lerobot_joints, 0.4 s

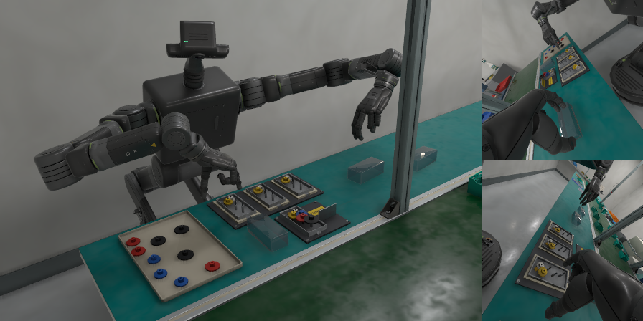R joints 112 54 -76 115 109 -68 -19, 470 -120 82, 0 0 -100, 18 98 0, 60, tips 15 -5 125, 15 96 126, 6 43 73, -10 40 65, -21 39 59. L joints 127 73 -90 86 128 -91 -62, 502 380 121, 0 0 -100, -17 99 0, 59, tips 15 -10 125, 24 -84 125, 6 -84 125, -10 -40 66, -21 -39 60. Torso joints 89. Base. Camera 1400 -604 661, -78 46 -43, 54 84 -7
{"right_j1.pos": 111.6, "right_j2.pos": 54.1, "right_j3.pos": -76.5, "right_j4.pos": 115.3, "right_j5.pos": 109.3, "right_j6.pos": -67.9, "right_j7.pos": -18.5, "right_grip.pos": 63, "right_thumb_x.pos": 14.9, "right_thumb_y.pos": -5.2, "right_thumb_z.pos": 125.0, "right_index_x.pos": 15.4, "right_index_y.pos": 96.4, "right_index_z.pos": 125.9, "right_middle_x.pos": 6.1, "right_middle_y.pos": 43.3, "right_middle_z.pos": 73.1, "right_ring_x.pos": -9.6, "right_ring_y.pos": 40.2, "right_ring_z.pos": 65.4, "right_little_x.pos": -21.4, "right_little_y.pos": 39.3, "right_little_z.pos": 58.9, "left_j1.pos": 126.8, "left_j2.pos": 73.2, "left_j3.pos": -90.1, "left_j4.pos": 85.6, "left_j5.pos": 127.8, "left_j6.pos": -90.7, "left_j7.pos": -61.9, "left_grip.pos": 62, "left_thumb_x.pos": 15.2, "left_thumb_y.pos": -9.8, "left_thumb_z.pos": 124.6, "left_index_x.pos": 23.8, "left_index_y.pos": -84.3, "left_index_z.pos": 125.3, "left_middle_x.pos": 6.2, "left_middle_y.pos": -84.2, "left_middle_z.pos": 125.5, "left_ring_x.pos": -9.6, "left_ring_y.pos": -40.3, "left_ring_z.pos": 66.0, "left_little_x.pos": -21.2, "left_little_y.pos": -39.0, "left_little_z.pos": 59.8, "t1.pos": 89.5, "forward.pos": 0.0, "left.pos": 0.0, "turn_left.pos": 0.0}

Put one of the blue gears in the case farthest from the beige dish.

{"right_j1.pos": 108.8, "right_j2.pos": 56.6, "right_j3.pos": -75.2, "right_j4.pos": 106.8, "right_j5.pos": 111.7, "right_j6.pos": -71.3, "right_j7.pos": -29.4, "right_grip.pos": 52, "right_thumb_x.pos": 14.9, "right_thumb_y.pos": 2.7, "right_thumb_z.pos": 124.9, "right_index_x.pos": 14.9, "right_index_y.pos": 90.0, "right_index_z.pos": 125.1, "right_middle_x.pos": 5.8, "right_middle_y.pos": 43.4, "right_middle_z.pos": 74.6, "right_ring_x.pos": -9.7, "right_ring_y.pos": 40.0, "right_ring_z.pos": 66.5, "right_little_x.pos": -21.3, "right_little_y.pos": 39.3, "right_little_z.pos": 60.1, "left_j1.pos": 126.8, "left_j2.pos": 73.2, "left_j3.pos": -90.1, "left_j4.pos": 85.6, "left_j5.pos": 127.8, "left_j6.pos": -90.7, "left_j7.pos": -61.8, "left_grip.pos": 62, "left_thumb_x.pos": 15.4, "left_thumb_y.pos": -9.3, "left_thumb_z.pos": 124.6, "left_index_x.pos": 23.7, "left_index_y.pos": -83.7, "left_index_z.pos": 125.3, "left_middle_x.pos": 6.2, "left_middle_y.pos": -83.9, "left_middle_z.pos": 125.4, "left_ring_x.pos": -9.6, "left_ring_y.pos": -40.3, "left_ring_z.pos": 66.0, "left_little_x.pos": -20.8, "left_little_y.pos": -38.9, "left_little_z.pos": 59.6, "t1.pos": 89.5, "forward.pos": 0.0, "left.pos": 0.0, "turn_left.pos": 0.0}
